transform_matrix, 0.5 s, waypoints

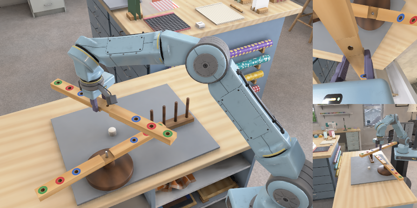R 591 -285 256, 1 0 -100, 62 79 0, 36. Base. Camera 458 428 882, -6 -75 -66, -100 9 -1
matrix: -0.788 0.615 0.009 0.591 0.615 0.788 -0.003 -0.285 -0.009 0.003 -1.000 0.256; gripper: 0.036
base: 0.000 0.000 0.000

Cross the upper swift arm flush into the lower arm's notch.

matrix: -0.532 0.847 0.004 0.609 0.847 0.532 0.002 -0.237 0.000 0.004 -1.000 0.146; gripper: 0.000
